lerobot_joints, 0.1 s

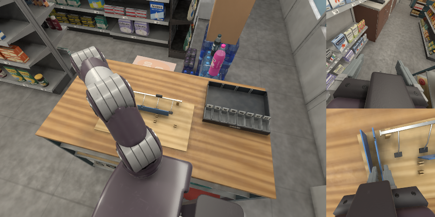R joints 41 41 44 67 -32 21 77, 380 -521 938, 0 -25 -97, -100 -1 0, 20. L joints 64 -9 44 129 -61 -51 16, 337 411 1183, 85 18 -50, 21 -98 0, 94. Torso joints 854. Base. Head -75 58. Camera -41 -67 1716, 13 -51 -85, -97 -26 0
{"right_j1.pos": 40.9, "right_j2.pos": 40.7, "right_j3.pos": 44.4, "right_j4.pos": 66.9, "right_j5.pos": -31.5, "right_j6.pos": 21.2, "right_j7.pos": 77.4, "right_grip.pos": 21, "left_j1.pos": 64.3, "left_j2.pos": -8.9, "left_j3.pos": 43.6, "left_j4.pos": 129.4, "left_j5.pos": -61.0, "left_j6.pos": -51.4, "left_j7.pos": 15.7, "left_grip.pos": 100, "t1.pos": 854.5, "forward.pos": 0.0, "left.pos": 0.0, "turn_left.pos": 0.0, "pan.pos": -75.1, "tilt.pos": 58.1}

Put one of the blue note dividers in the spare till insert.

{"right_j1.pos": 40.9, "right_j2.pos": 42.8, "right_j3.pos": 45.5, "right_j4.pos": 65.1, "right_j5.pos": -32.8, "right_j6.pos": 19.9, "right_j7.pos": 78.9, "right_grip.pos": 21, "left_j1.pos": 64.3, "left_j2.pos": -8.8, "left_j3.pos": 43.6, "left_j4.pos": 129.4, "left_j5.pos": -61.0, "left_j6.pos": -51.4, "left_j7.pos": 15.7, "left_grip.pos": 100, "t1.pos": 854.5, "forward.pos": 0.0, "left.pos": 0.0, "turn_left.pos": 0.0, "pan.pos": -75.1, "tilt.pos": 58.1}
